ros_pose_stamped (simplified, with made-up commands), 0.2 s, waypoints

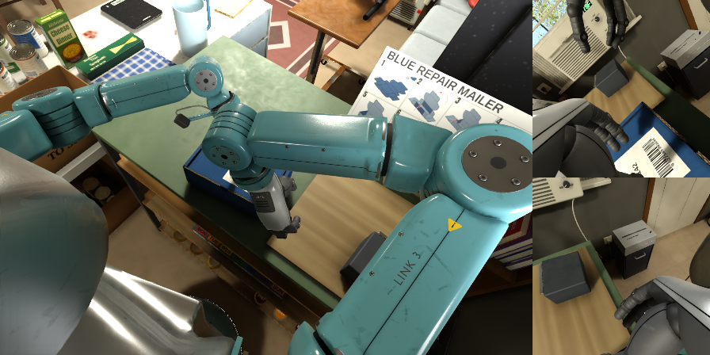R 365 -196 213, 59 -29 -75, -80 -34 -49, 47, tips 15 16 124, 21 78 125, 4 77 125. L 475 -64 121, -1 -3 -100, 21 98 -3, 41, tips 15 -19 124, 21 -75 126, 4 -75 126. Base. Camera 108 -182 720, 50 9 -86, 32 -94 9
right_pose: {position: {x: 0.3647, y: -0.1963, z: 0.2130}, orientation: {x: -0.744, y: 0.569, z: -0.344, w: 0.067}}
right_gripper: {position: 0.0468}
right_thumb: {thumb_x: 0.0149, thumb_y: 0.0159, thumb_z: 0.1241}
right_index: {index_x: 0.0213, index_y: 0.0778, index_z: 0.1252}
right_middle: {middle_x: 0.0040, middle_y: 0.0775, middle_z: 0.1252}
left_pose: {position: {x: 0.4753, y: -0.0636, z: 0.1210}, orientation: {x: -0.104, y: -0.995, z: 0.014, w: 0.003}}
left_gripper: {position: 0.0414}
left_thumb: {thumb_x: 0.0155, thumb_y: -0.0187, thumb_z: 0.1243}
left_index: {index_x: 0.0209, index_y: -0.0753, index_z: 0.1260}
left_middle: {middle_x: 0.0037, middle_y: -0.0750, middle_z: 0.1256}
base: {forward: 0.0000, left: 0.0000, turn_left: 0.000}

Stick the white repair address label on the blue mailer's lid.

right_pose: {position: {x: 0.3649, y: -0.1967, z: 0.2129}, orientation: {x: -0.744, y: 0.569, z: -0.344, w: 0.067}}
right_gripper: {position: 0.0466}
right_thumb: {thumb_x: 0.0151, thumb_y: 0.0163, thumb_z: 0.1241}
right_index: {index_x: 0.0213, index_y: 0.0779, index_z: 0.1252}
right_middle: {middle_x: 0.0041, middle_y: 0.0776, middle_z: 0.1252}
left_pose: {position: {x: 0.4815, y: -0.0649, z: 0.1187}, orientation: {x: -0.103, y: -0.995, z: 0.013, w: 0.005}}
left_thumb: {thumb_x: 0.0151, thumb_y: -0.0183, thumb_z: 0.1244}
left_index: {index_x: 0.0209, index_y: -0.0753, index_z: 0.1259}
base: {forward: 0.0001, left: -0.0001, turn_left: 0.000}
